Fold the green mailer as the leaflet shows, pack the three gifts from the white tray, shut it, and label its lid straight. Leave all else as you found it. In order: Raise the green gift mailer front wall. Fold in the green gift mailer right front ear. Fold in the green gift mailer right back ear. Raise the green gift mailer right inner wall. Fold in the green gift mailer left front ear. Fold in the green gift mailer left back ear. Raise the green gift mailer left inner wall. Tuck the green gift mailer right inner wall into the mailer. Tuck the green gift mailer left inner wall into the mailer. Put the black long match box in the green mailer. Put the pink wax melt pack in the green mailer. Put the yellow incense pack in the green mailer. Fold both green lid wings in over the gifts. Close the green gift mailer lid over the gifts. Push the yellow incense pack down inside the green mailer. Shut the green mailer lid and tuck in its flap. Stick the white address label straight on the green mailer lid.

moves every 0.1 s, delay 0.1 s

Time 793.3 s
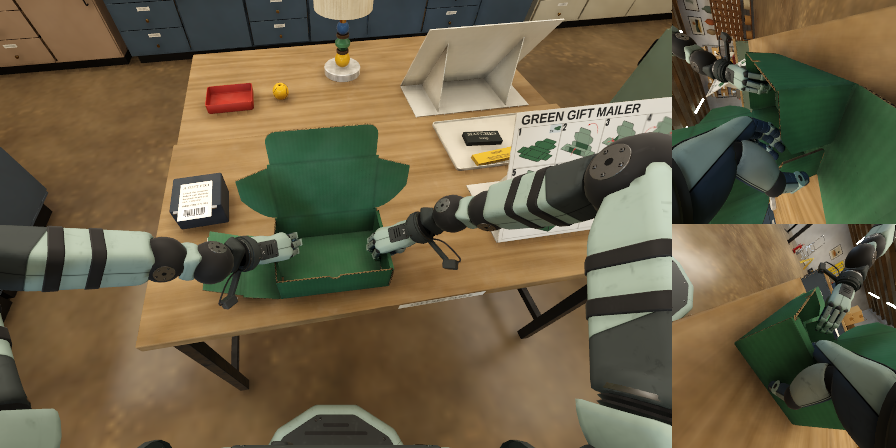C554 R528660338491598519401493487003t513532603i520547604m502548604r490549602e578557301 L472648338493580559402504483042t513488604i518433605m504434605r490436603e396568285 E500554

L487458497488499488500t500493500i500502500m500501500r500503500
L478461498491496488500t501481497i500508499m500504499
L467471494493495488500t500499500i500502500m500502500
L458485489493495488500t500494499i500504500m500503500
L453495484493495487500t499508502i500499501m500500501
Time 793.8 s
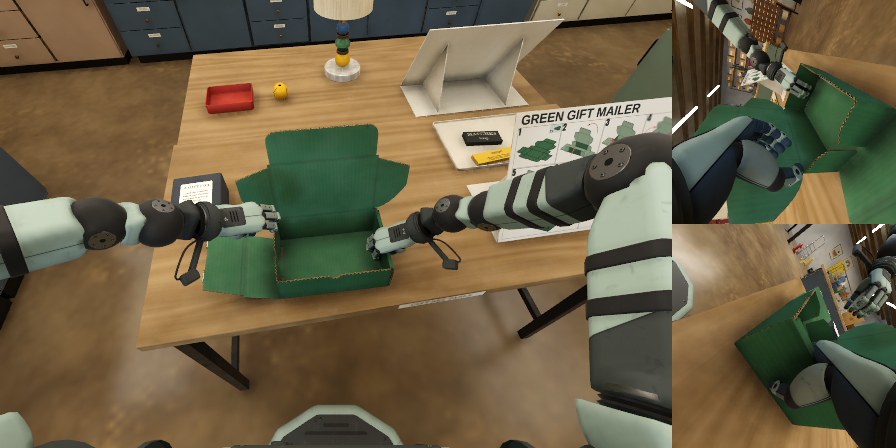C554 R528660338491598519401493487003t513532603i520547604m502548604r490549602e578557301 L461627335511590541406523476029t513479603i518438605m504437604r490436602e383561264 E500554

L453500482493495487500
L454502482493495488500t500506501
L455503482493495488500i500499500
L456510483493495488500
L461520484493495488500
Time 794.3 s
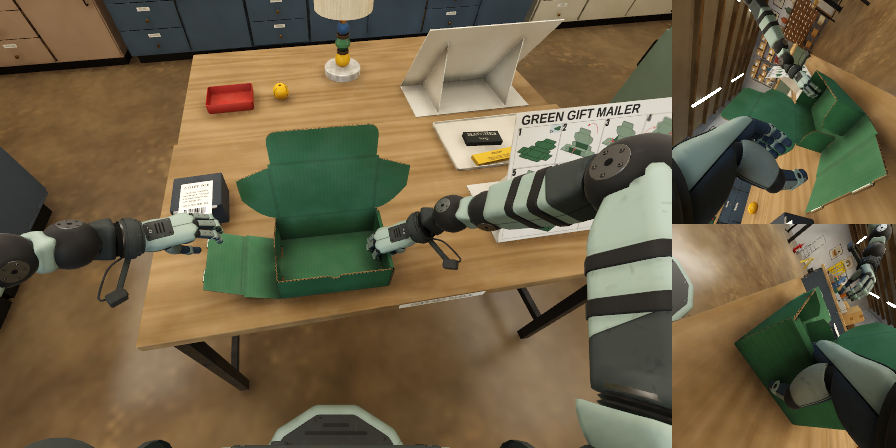C554 R528660339491598519401493487003t513532603i520547604m502548604r490549602e579557301 L439627326527591532415538464035t513484605i518437605m504436605r490436602e376571243 E500554

L475534490493495488500
L488544496493495489500
L495549500493495489500e505496535
L498545500494495490500e508504539
L501529499496497493500e506508526
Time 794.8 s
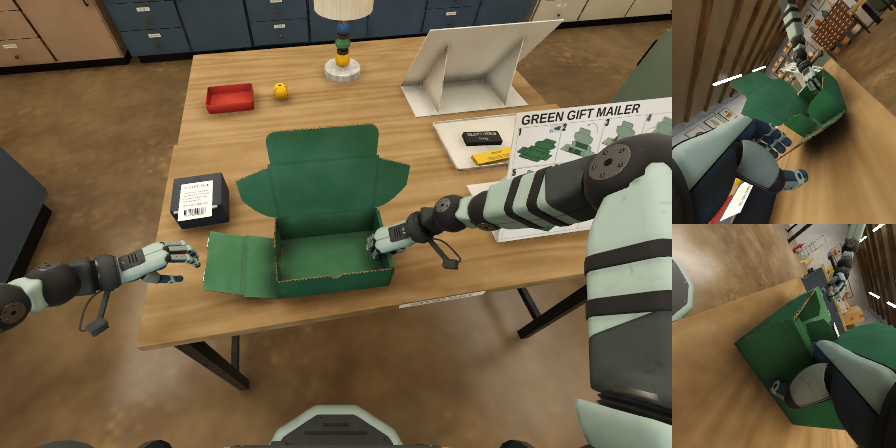C554 R528659339491598519401493487003t513532603i520547604m502548604r490549602e579557301 L427647322546586523430551450036t513485605i518437605m504436605r490436602e377575249 E500554

L501510500
L501501500
hold
hold
hold
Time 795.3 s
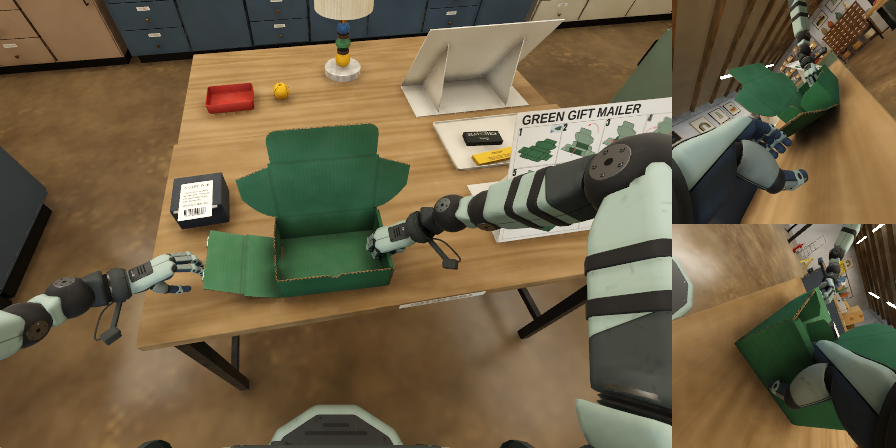C554 R528659339491598519401493487003t513532603i520547604m502548604r490549602e579557301 L428653321549584522433553448036t513485605i518437605m504436605r490436602e378576251 E500554

L514494508
L529487515501501500500
L539478516504506502500
L543471512507511503500
L546469509508513504500
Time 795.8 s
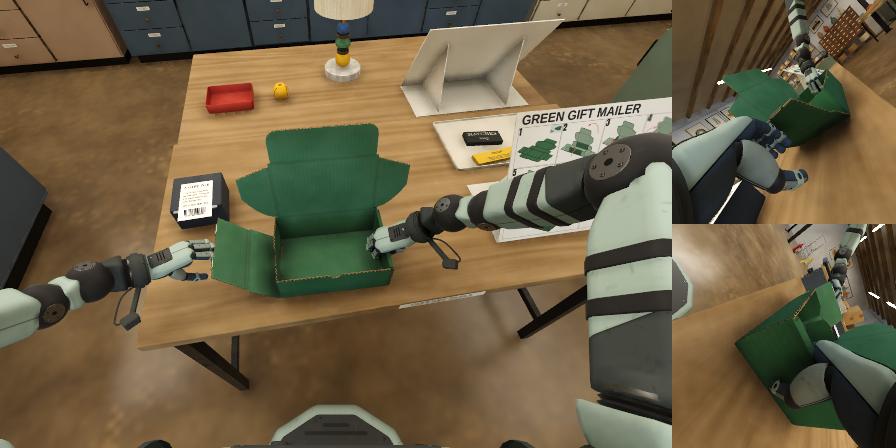C554 R528660339491598519401493487003t513532603i520547604m502548604r490549602e579557301 L440646326549584523430554454036t513485605i518437605m504437605r490436602e379575255 E500554

L545473508508513504500
L544480509508514504500
L543487509507514503500
L537497507505509503500
L530505505503504503500
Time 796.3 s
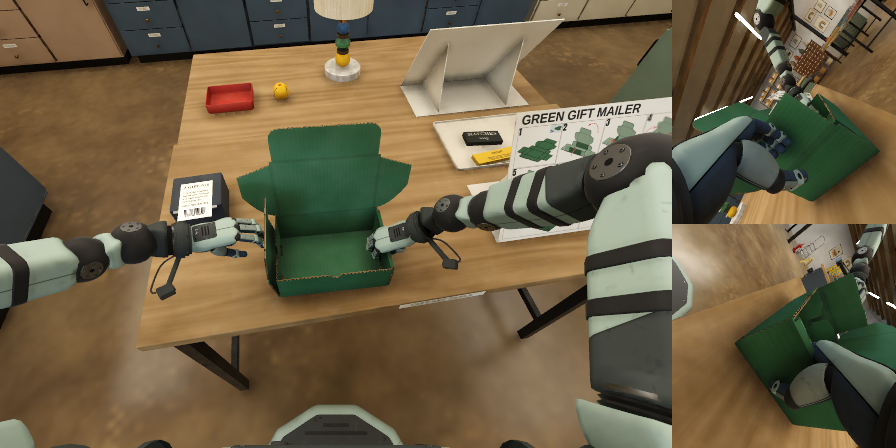C554 R528660339491598519401493487003t513532603i520547604m502548604r490549602e579557301 L464636331549584522417553481035t513485605i518437605m504437605r490436602e386567271 E500554

L524512503501502506500
L520517502500502509500e515499520
L516520502500501513500e516497520
L512521501499500516500i500498500e516493518
L508520501499500519500
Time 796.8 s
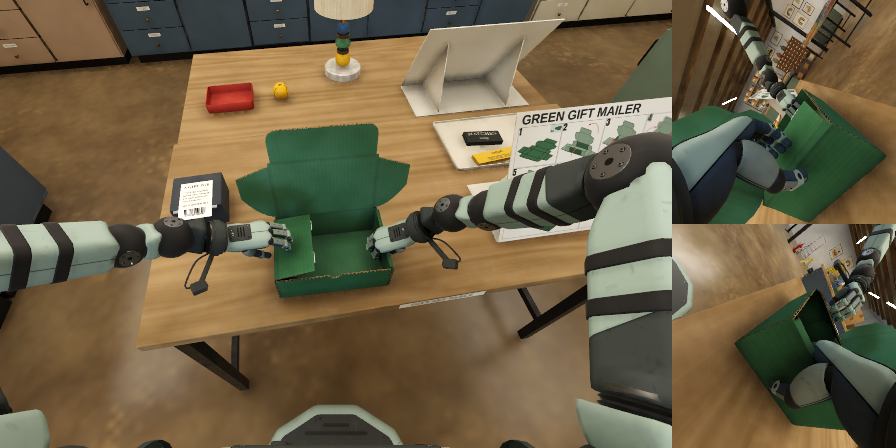C554 R528660339491598519401493487003t513532603i520547604m502548604r490549602e579557301 L473643332534591522409538484035t513485605i517437605m504437605r490436602e394566281 E500554

L504523500498500520500t500497500i500501501m500502500r500502500
L502523500498501519500t500494500i500499500m499500500r500505500
L500523500498501518500t500499500i501500500
L498521500498501517500t501493498i500505499m500502499
L497519500498501515500r500501500
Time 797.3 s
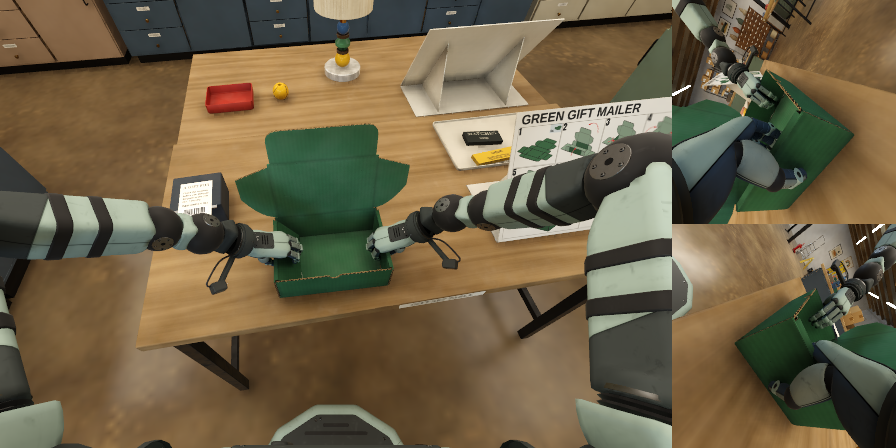C554 R528659339491598519401493487003t513532603i520547604m502548604r490549602e578557301 L474653332506598520402509485034t512483605i518436605m503436605r490440602e403561289 E500554

L497512501499501510500t500493499
Li500503499m500502500r500502500
L499501501t500495499i500504499m500502500
L500500502t500494499i500505500m500503500
L500500502t500493499i500506500m500503500r500502499
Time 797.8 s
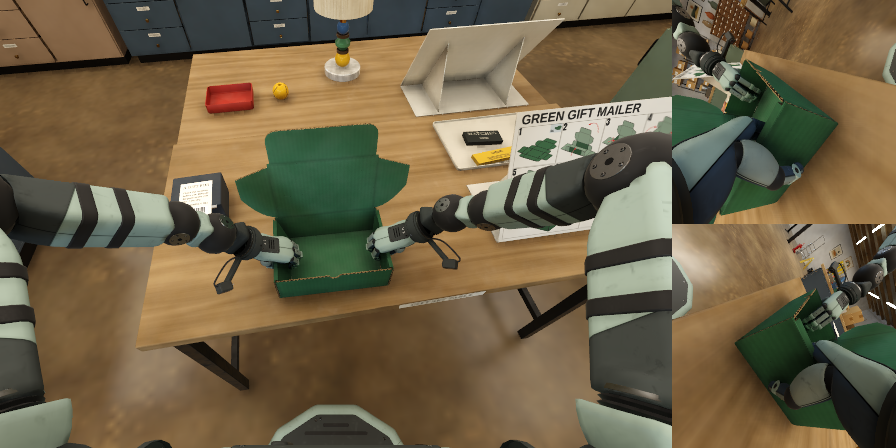C554 R528659339491598519401493487003t513532603i520547604m502548604r490549602e578557301 L472658332494598519401497486022t513475603i518441604m503440604r490442602e410559294 E500554

L500500502500501501500t500492498i500506499m500503500
L500500503t500490498i500507499m500503500
L501500503t500489497i500507499m500504500
L501500503t500488497
L502500502t500487496i499507498m500504499r500501500
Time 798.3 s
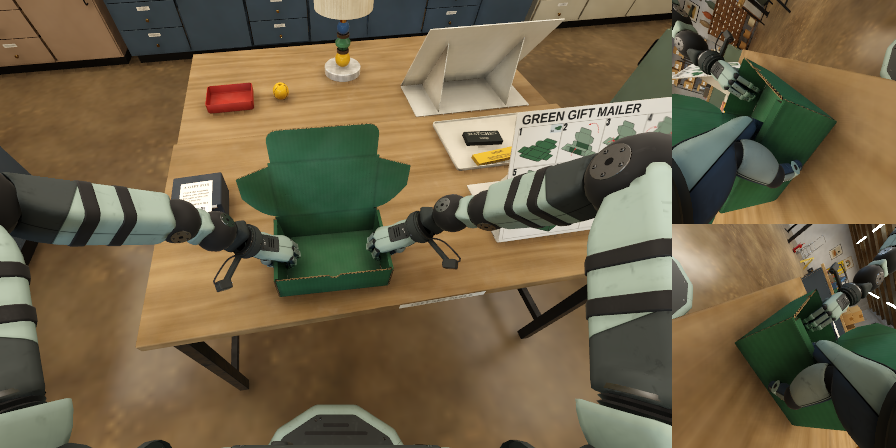C554 R528659339491598519401493487003t513532603i520548604m502548604r490549602e579557301 L472658333493598518401496486014t514472603i518446605m503445604r490443601e410559294 E500554

L502500502500500500500t500485495i499508498m500504499
L502500503t500484495i499509498m500504499
L502500503t501483494i500508498r500501500
L503500502500501500500t501482493i500508497m500504499
L503500502t501481492i500508497m500504499r500501500
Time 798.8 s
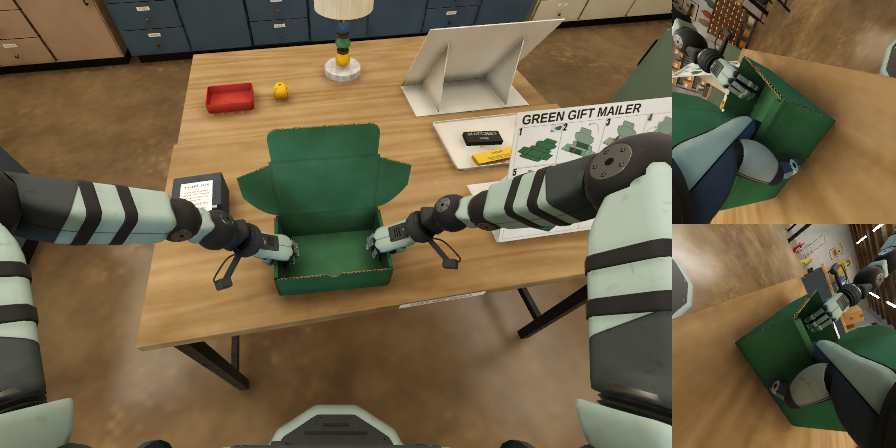C554 R528659339491598519401493487003t513532603i520547604m502548604r490549602e579557301 L471658333493598518401495486008t513469603i518450604m503448604r490445601e411559294 E500554

L503500502500500500500t501481492i499508497r500501500
L503499501500500501500t501480491i499508497m501503499r500502500
L503499501t501480491i500509497m501504499
Lt502479490i500510496r500502500
L502499501t502478490i500511496m500505498r500502500
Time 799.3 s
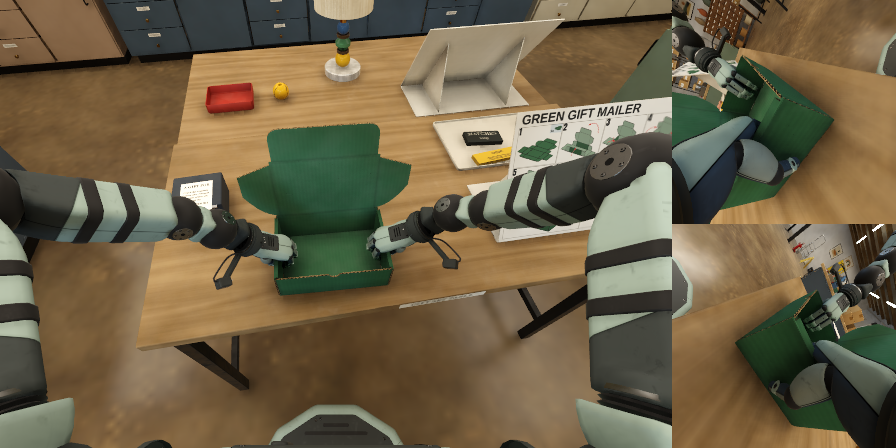C554 R528659339491598519401493487003t513532603i520548604m502548604r490549602e579557301 L471658333491598518401493487004t513468603i518451604m504450604r490447601e411558295 E500554

L502499501500500500500t502477489
L501499501t502476488i499513495m500506497r500502500
L501499501500500501500t502475487m500507497r500502500
Lt502474487i499515494m500508497r500503499
L501499501t503473486i499516493m500509496
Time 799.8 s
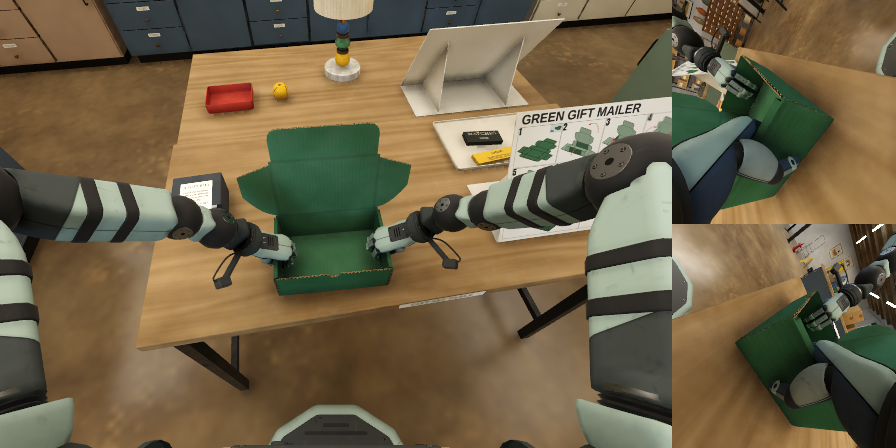C554 R528659339491598519401493487003t513532603i520548604m502548604r490549602e579557301 L471658333490598518401492487004t513467603i519451604m503450604r490449601e411558295 E500554

L500499501
Lt503471484i497516493
L500499501500500501500
Lt503470482i497518492m501510495r500503499
hold
Rt503524488i497486494m501493497r500497499 L500500500t502476488i498514494m501508496r500502499
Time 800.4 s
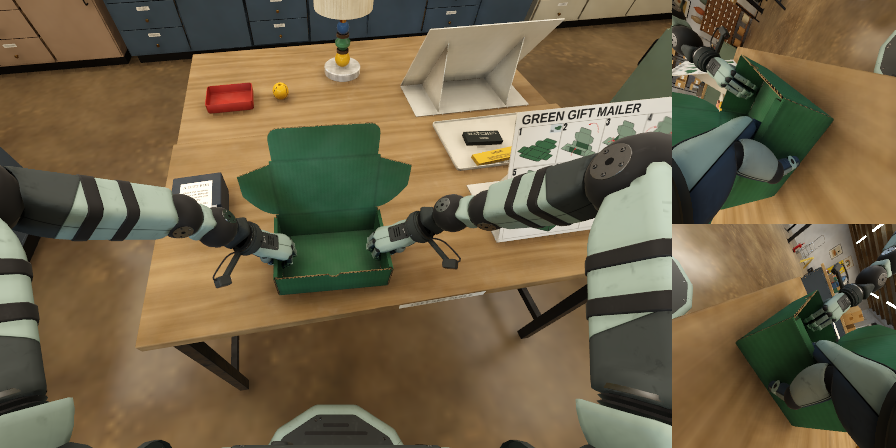C554 R528659339491598519401493487003t513532603i520548604m502548604r490549602e578557301 L471657334489598518401491487004t514467603i520451605m503450604r490449601e412557294 E500554

R502507497499500499500t501509497i499495498m501498499r500499500 L499500499500500499500t500491497i498505498m500503499r500501500
R504506497499500498500t500499500i501500500m500501500r500501500 L497499498t499500500i499500500m499500500r500499500
R505505497i501500500 L496499498500501498500t500501500i500499500m499499500
R505503497499501498500t500499500i500500499r500501500 L495499497r500499500
R506501497500501497500t500499500i499500500m500500499r500501500 L495500497501501499500t500501499i499500499m500500499
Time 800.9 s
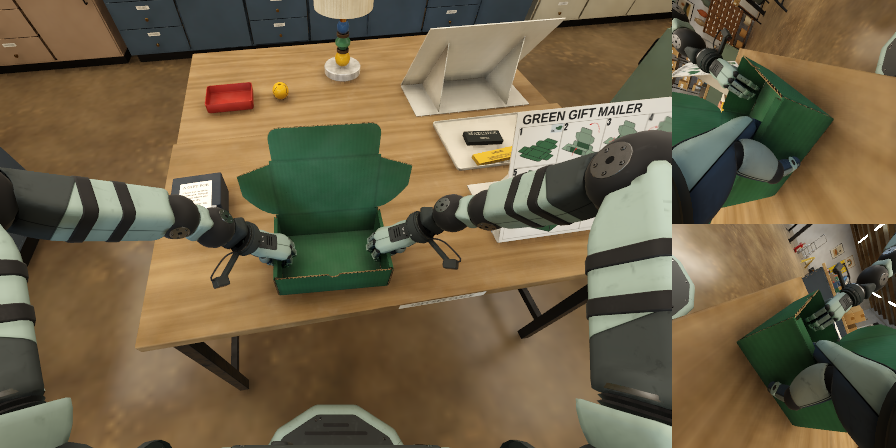C554 R528660338492598519401494487007t513531603i521550605m502550604r490550602e578556300 L470657333492598518401494488007t513468603i519448605m503448605r489447602e410557293 E500554

R507500497t500497500i500502500m500502500r500503500 L495500496501501499500t500503500i500499499m500499499r500498499
R507499497500500498500t500492501i499505500m500506500r500506499 L494500496500501498500t500509500i500495499m501495499r500494499
R507499498500501498500t500489501i499509499m500510500r500507499 L494500497500501498500t499513501i499491499m501491499r501490499
R506498498500501498500t500488501i498512499m501512500r500512499 L494500497500501499500t499513501i499490499m501490499r501490500
R506498498500501498500i498510499m501509500r500510500 L495499497500501499500i499492500m501492500r501491500
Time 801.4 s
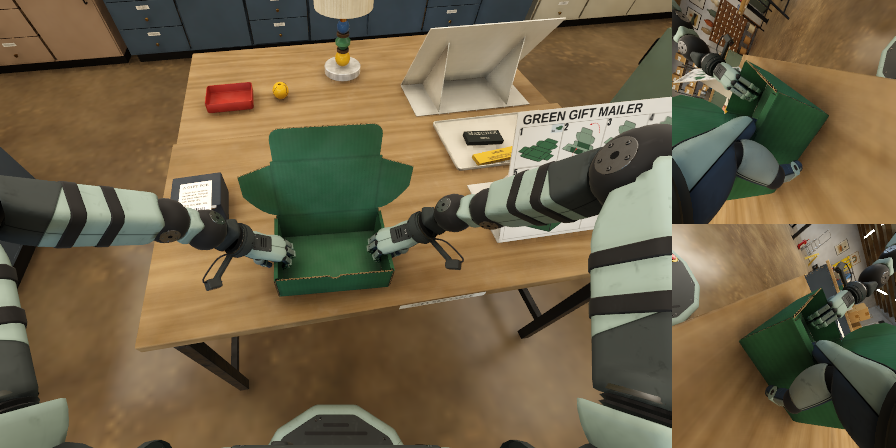C554 R530659337495598519401498488021t513524604i520558605m502558605r490557602e578554300 L469657332495598519401497490024t513475603i518439605m503439605r489439601e407558291 E500554

R505497498i497507499m501502500r500507500 L496499497500501498500i499496500r500497500
R505497498500500499500i496502499r500500501 L496499497500501498500r499501501
R503500499500500499500i498499500r500497500 L497501498500501499500i499502500m500501500
R502502499i500496501m500496500 L499502499m500502500r500503500
R501504499i501495501m500495499r500497500 L499504499i500504501m500503501r500503500
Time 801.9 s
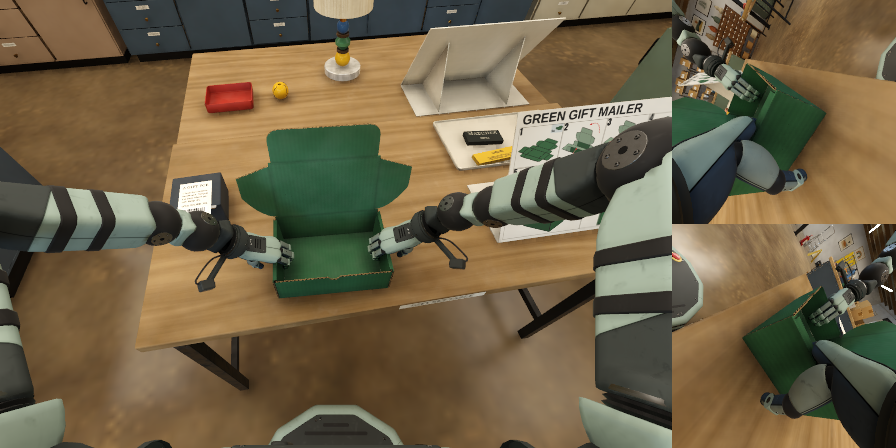C554 R532658337498598519401500489039t513516604i516568604m503567605r490567602e578552299 L467656331498598519400500492041t512484604i517430605m504430605r489432602e405558290 E500554

R502504499i501495501m500496500r500497500 L499504499i501504501m500503501r500503500
R502505499i501496501m500496500 L499505498i501504500m499503500e498507500
R502507499r500498500 L499506498i501504500m499503500
R503509499i501497500 L499508499
R503511499 L498510499i500503500m500501500
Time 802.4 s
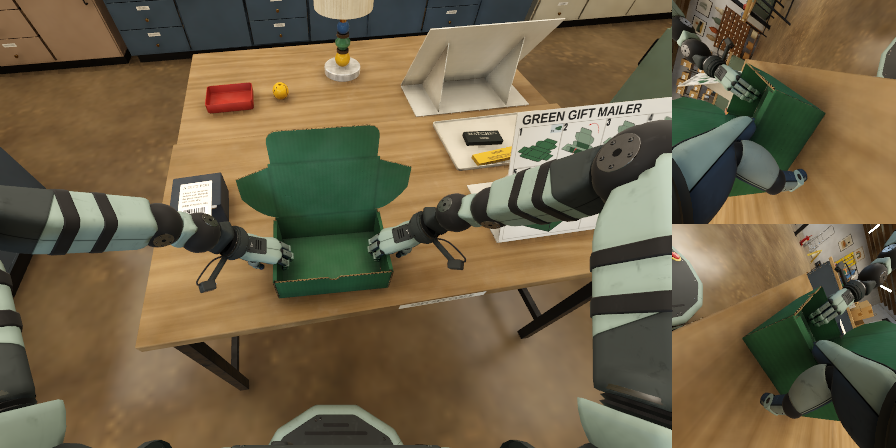C554 R531659337497598519401500489035t513516604i517564606m503563606r490564602e578553300 L467658331499598519400500492037t512484604i518434605m503434605r489435602e405560290 E500554

R504512499r499499500 L498511498500500501500
R504514499m501499499 L497513498
R504514500r500501500 L497513499r500501500
R505514500i500500499 L497514498m500501500
Rm500501500 Lm500502500
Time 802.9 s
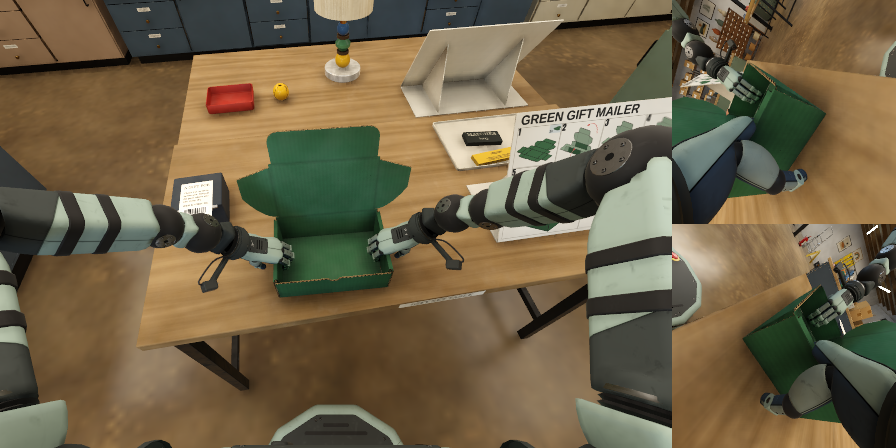C554 R531660338497598518401499489034t513516604i518562606m504562605r489563602e577556302 L468658333500598519400502492036t512484604i518436605m503435605r489436602e405562292 E500554

L496514498
Ri500501500 Li501500500
Li500499500
hold
hold
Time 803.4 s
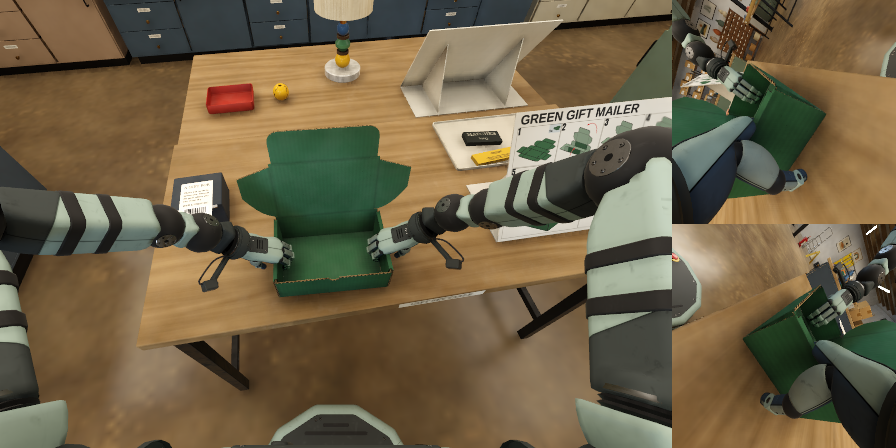C554 R531660339496598518401498489035t513516604i518563605m504563605r489564602e577556302 L468658333501598519400502492035t512484604i518436605m503437605r489436602e405562292 E500554

hold
R506509498501500498500 L495509496
R506504497 L494504494
R506500497 L495500494
R505497497m499499500 L496497495
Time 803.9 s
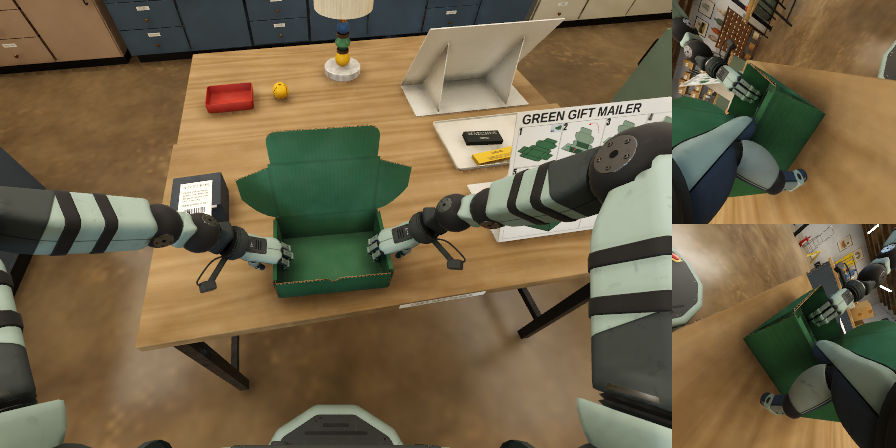C554 R531659336498598518401500489036t513516604i518564605m504564605r489564602e577553299 L467657330499598518400500492037t512484604i518434605m503435606r489435602e405560289 E500554

R504496497i499499500 L496496495
R504497498 L496497497r500502499
R504501499i499497500r500498500 L497501498m501503499
R505505500 L497504499
R505506500i500496500m500496499 L497506498i500502500m500504499
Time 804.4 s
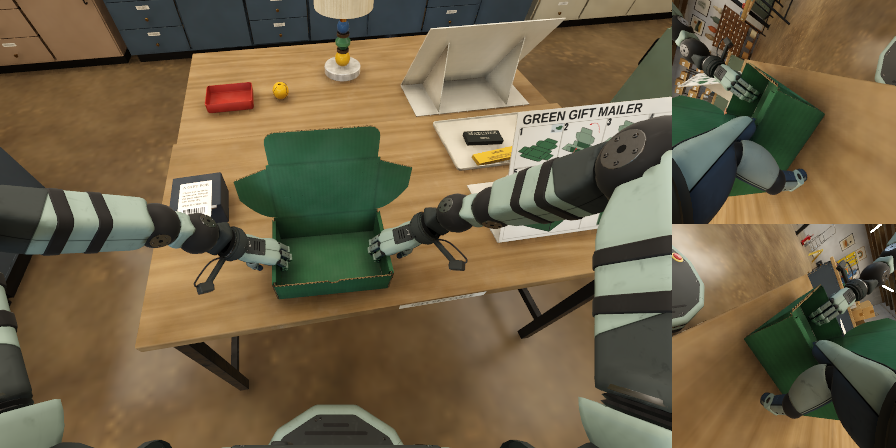C554 R532658336498598519401501488037t513516604i517566605m503565606r489565602e577552299 L467657330498598519400499492037t512484604i518434605m504435606r489435602e404559289 E500554

R505507500r500497499 L496507498m500504498
R506508499i500496500m500495499 L495508497i500503499r501502500
R507510499i500496500r500497499 L495510497m500504498r501503500
R508512499i500495500 L494512497
R508514499m501495499 L493514497i500502500m500505499
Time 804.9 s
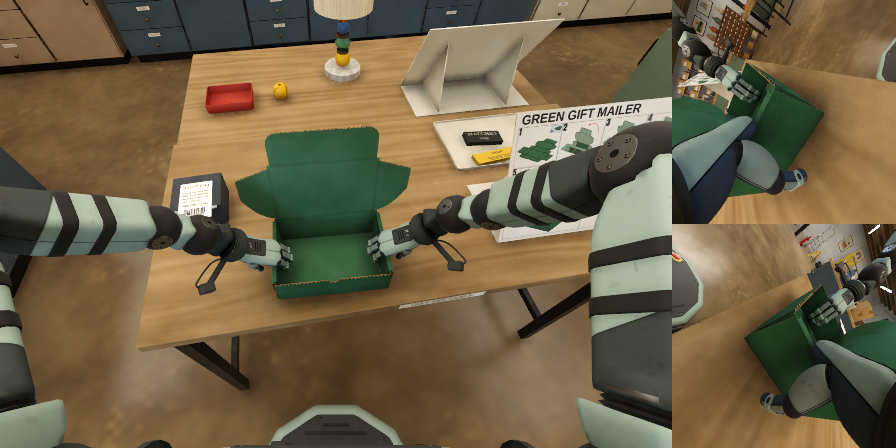C554 R531659337497598519401499488036t513516604i517565606m503564605r489564602e577554301 L467658331499598519400501492036t512484604i518435605m503436605r490436602e405560290 E500554

R509516500r501497500 L493515497r500502500
R509517500 L493515497
Ri500496499 L492516497m500504500
Li500502501
L492515497
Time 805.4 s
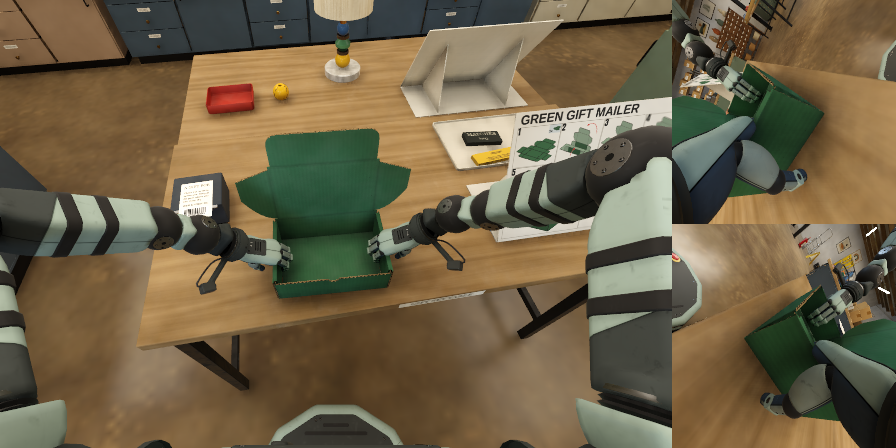C554 R531660338496598519401498488035t513516604i518563605m504563605r490563602e578555302 L467659332500598519400502492035t512484604i518436605m503437605r490437602e405561292 E500554

Rr500498500 Lr499502500
Li500501500m500504499r499501500
Rm499496499 L492515497
L492516497
R509517499r499498499 L492517497
L492518497i500501499
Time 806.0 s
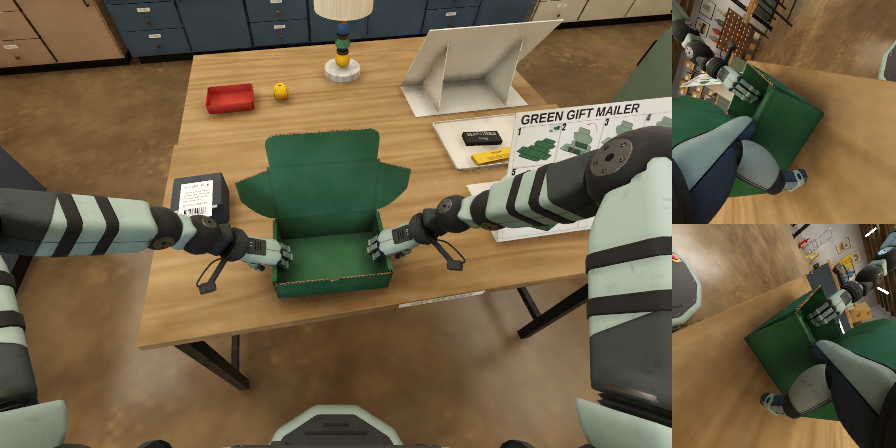C554 R531660338496598519401498488035t513516604i518563605m503563605r490563602e578555302 L467659332500598519400502492035t512484604i518436606m503437605r489437602e405561292 E500554

L492518497r501501500
Rm500496500 L492518497
Lm500503499
Rm501496500 Li499500500
R509517500r501499500 Li500499500
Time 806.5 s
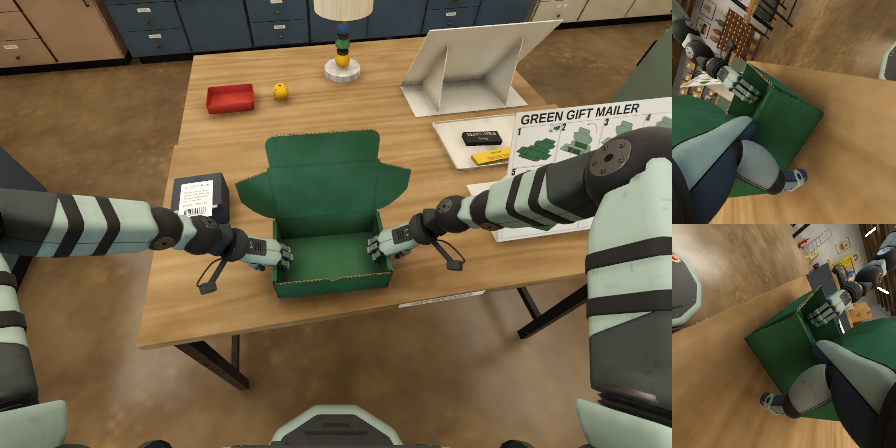C554 R531660338496598518401498488035t513516604i518563605m503563606r489563602e578556302 L467659332501598519400502492035t512484604i518436605m503437605r490437602e405562292 E500554

Lr500500499
R509518499 L492518497
R509519499m500497499 L492519497
Ri500497500
R509520499r500499501 Lr500500501
R506514500m500497499 L494513497500499503500m501502500
R502507500501500497500 L498505498
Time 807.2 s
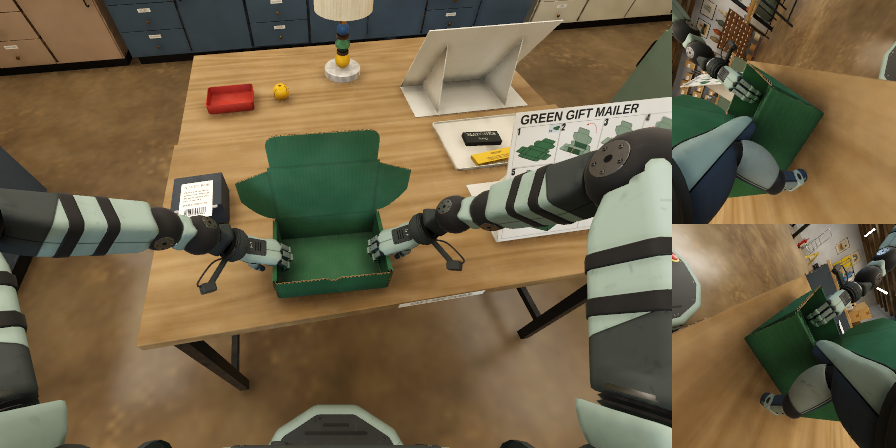C554 R531660338496598518401498488035t513516604i518563605m504563605r490563603e577556302 L467659332500598519400502491035t512484604i518435605m503437605r490436602e405561292 E500554

R498500499501499497500i500498499r500499500 L502499499i500501501
R495494499 L505493499
R495493498r500500499 L505491498
R497494498i500501500m500500499r500501499 Li500501500m499502500
Rm500502500 L501498497m499499500
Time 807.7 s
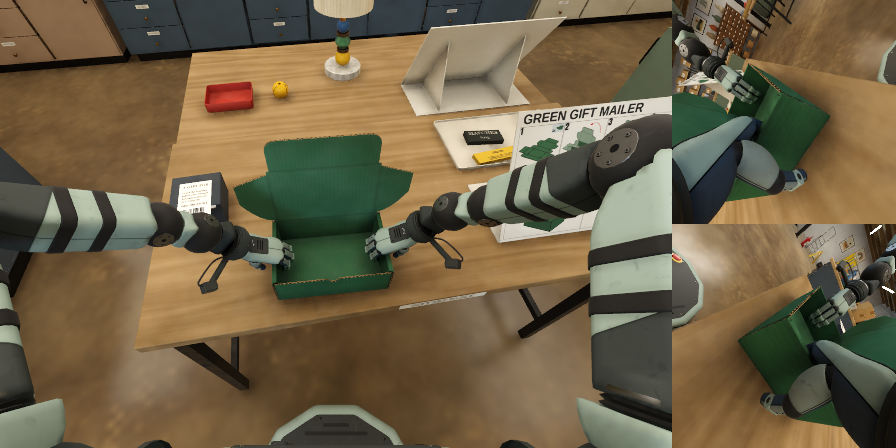C554 R529657336498598519401500487033t513516604i518561605m504560604r490563602e576551299 L468656330498598519400500491034t512484604i518436606m504439605r490436602e405558289 E500554

Ri500502501m500503501r500501500 Lm499498500
Lm500498500
hold
R501501499
hold
hold
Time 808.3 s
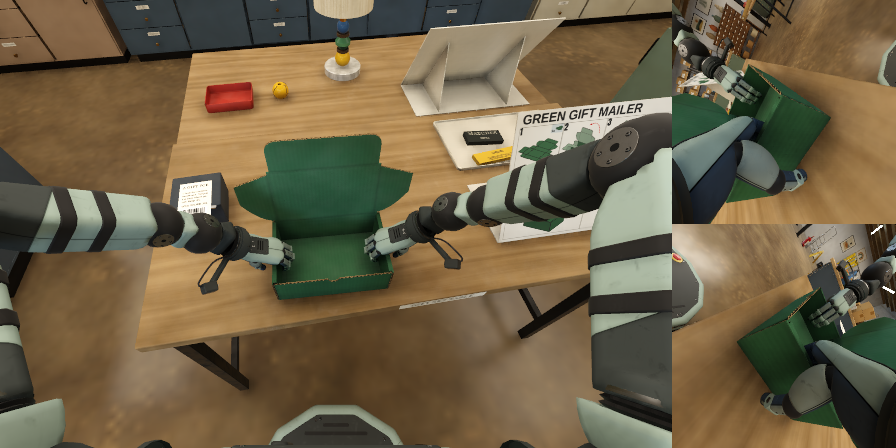C554 R530658336498598519401501487035t513516604i518563606m504563605r490564602e576551300 L468656330498598519400500491035t512484604i518436606m503437605r490436602e405558290 E500554

hold
R500482500499504502500t500497500i500502500m500502500r500502500 L501481500499497498500t500503500i500498499m500497500r500497500
R499462501498507503500t500498500 L502460501499494497500t500507500i500494499m500493500r500494500e490482487
R499450500498509504500t500495500i500505500m500505500r500505500 L502447501499492496500t500510501i500491500m500491500r500491500e486477481
R501450497497511504500t500493500i500507500m500507500r500507500 L500447499498489496500t500511500i500489500m500489500r500489500
R505458494497515503500t500490500i500510500m500510500r500510500 L497454496498486496500t500511500i500489500m500489500r500489500
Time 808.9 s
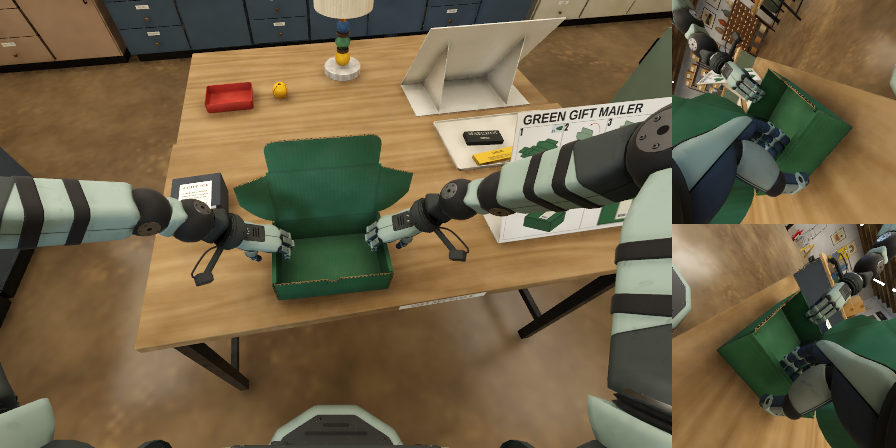C554 R529642336496598517400496498042t513512604i518567606m504567605r490567602e581539293 L469640330501599517402504482050t512492605i518429605m503429605r490429603e400549282 E500554

R508469490497517502500t500489500i500510500m500511500r500511500 L494466493498483497500t500511500i500489500m500489500r500489500
R511480487497518501500t500489500i500510500m500510500r500510500e516483480 L491478491498481498500t500512500i500490500m500489500r500490500
R512487485497518500500m500507500 L490485489498480499500t501510499m500490500r500492500
R513492483497518500500 L490492487499481499500i500495499r500493499
R514495483497518500500 L489495487499481499500
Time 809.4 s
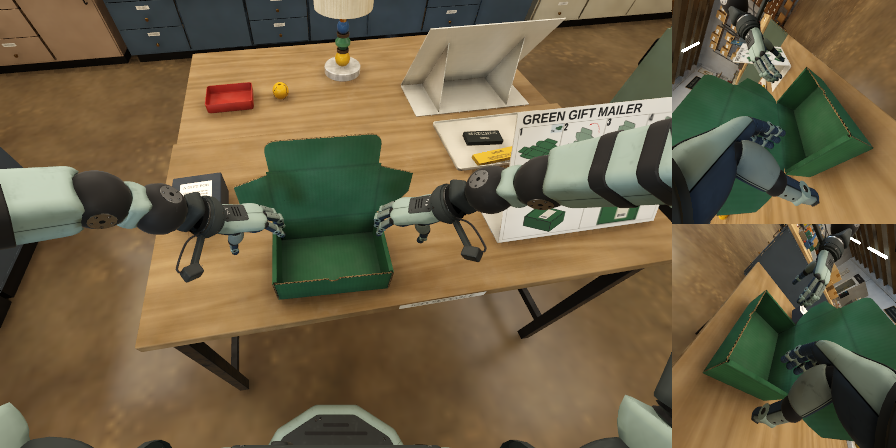C554 R534629331498599512405495530071t513498604i518581606m504581605r490581602e588528282 L465625326500599514413507450081t513509604i518413605m503412606r490413603e393544271 E500554

R514498483496518500500 L489497487498481499500t500501500
R514499482496519500500 L489497487498481499500
R515500482497518500500 L488498487499481499500
R515500482497518501500 L489498487499482500500
R515501482497518501500 L494499491499489500500
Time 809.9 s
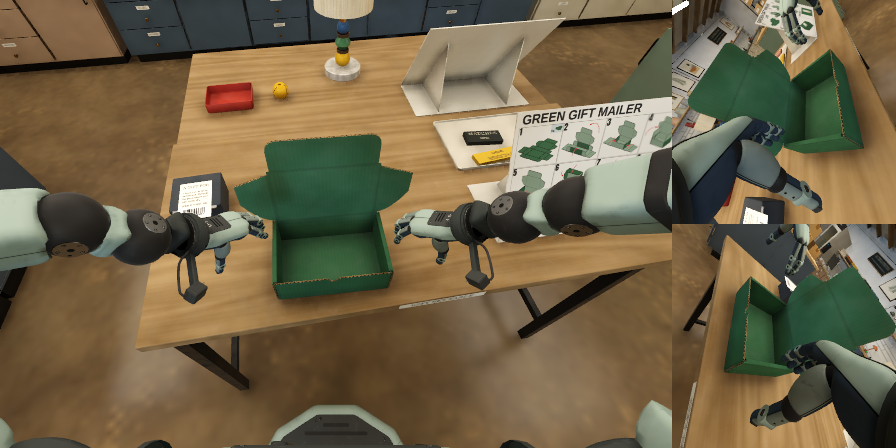C554 R542628322501600506420497560072t513497604i518582606m504582605r490582602e593524274 L458624320498599512436508423081t513511603i518411604m503411605r490410602e389543265 E500554

R515501482497518501500
R515501483497518501500
R513500484497517501500
R508500489498511500500 L500499499
R503500495
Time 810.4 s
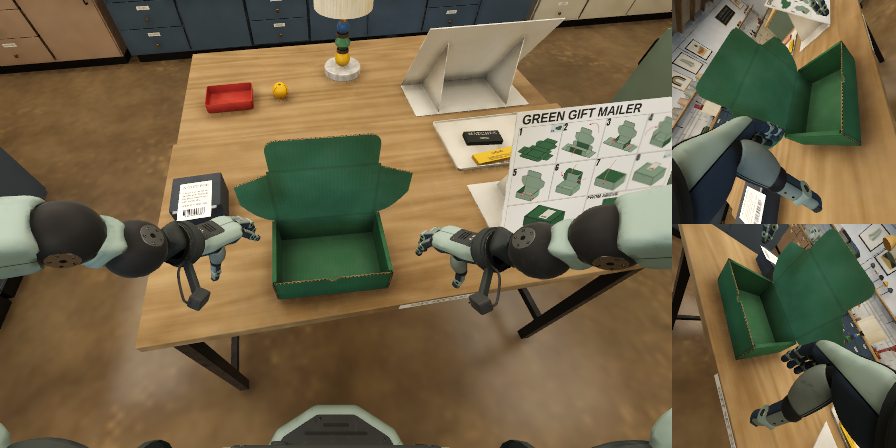C554 R549629314500600500441500581072t513497604i518582606m504582605r490582602e596522269 L457624319497599511441507419081t513511603i518411604m503411605r490410602e389542265 E500554

R501500499500500500500
hold
hold
hold
hold
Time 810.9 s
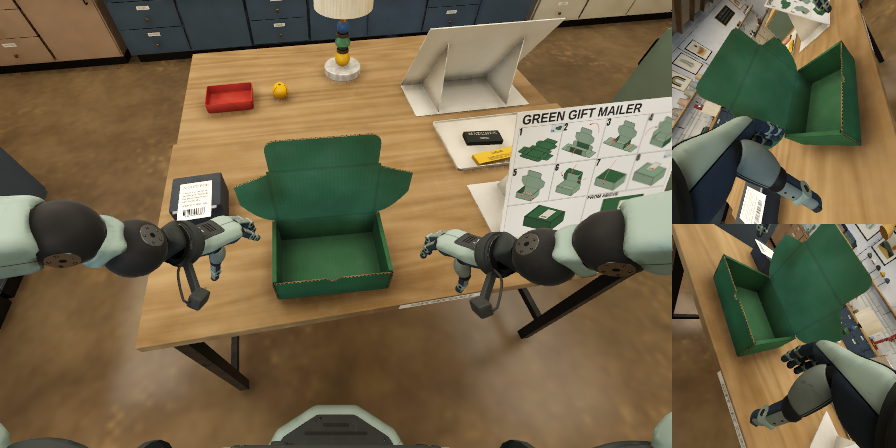C554 R550629313500600500444500583072t513497604i518582606m504582605r490582602e596522269 L457624319497599511441507419081t513511603i518411604m503411605r490410602e389542265 E500554

R500499498
L500499498
hold
R500499499
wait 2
B500499502
B499495507
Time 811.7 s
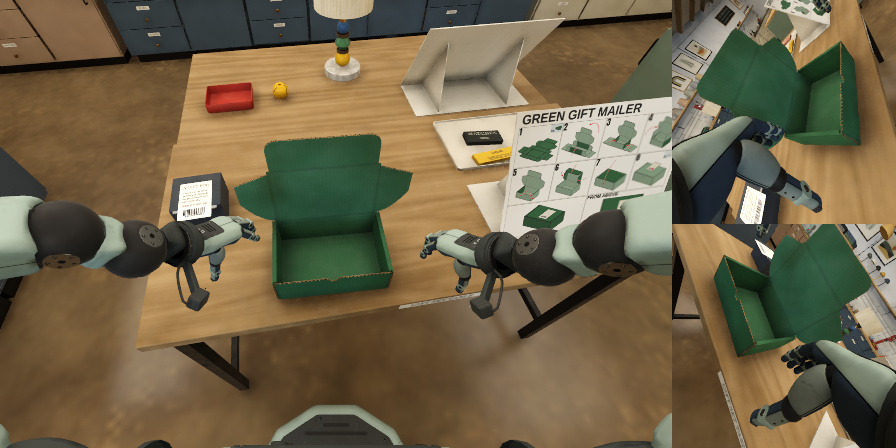C554 R549628313500600500444500583072t513497604i518582606m504582605r490582602e596521268 L457624318497599511441507419081t513511603i518411604m503411605r490410602e389542264 E500554

B497490514
B496485522
B495479529
B494473537
B493468544
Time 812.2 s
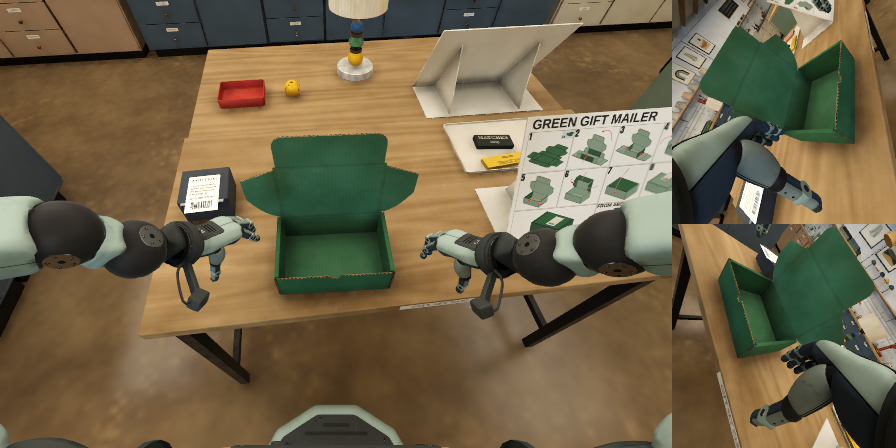C554 R550628313500600500444500583072t513497604i518582606m504582605r490582602e597521269 L457624318497599511441507419081t513511603i518411604m503411605r490410602e391542262 E500554

B492464551
B492460556
B491456561
B491452568
B490449571
